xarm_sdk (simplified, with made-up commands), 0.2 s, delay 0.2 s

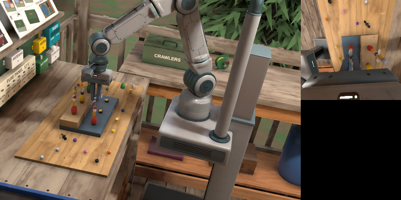R 430 268 158, 0 0 -100, 99 10 0, 11. Base. Camera 0 1448 865, 16 -86 -48, -96 -25 14
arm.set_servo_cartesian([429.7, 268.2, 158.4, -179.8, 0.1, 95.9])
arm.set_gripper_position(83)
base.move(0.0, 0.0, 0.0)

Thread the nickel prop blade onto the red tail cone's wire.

arm.set_servo_cartesian([429.2, 268.0, 135.9, -179.8, 0.2, 95.9])
arm.set_gripper_position(0)
